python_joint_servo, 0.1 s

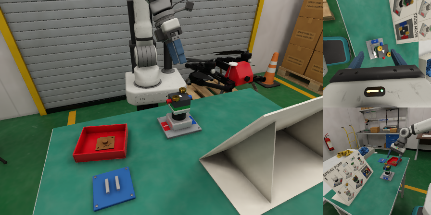R joints -3 -9 119 19 51 79, 467 79 226, 33 28 -90, 94 3 35, 80. Torso joints 399. Camera 1066 -76 445, -82 13 -55, 17 99 -3
arm.servo_j([-0.054, -0.155, 2.078, 0.339, 0.889, 1.376])
arm.gripper.move(0.080)
torso.move(0.399)

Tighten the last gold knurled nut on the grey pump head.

arm.servo_j([0.019, -0.279, 2.177, 0.517, 0.850, 1.207])
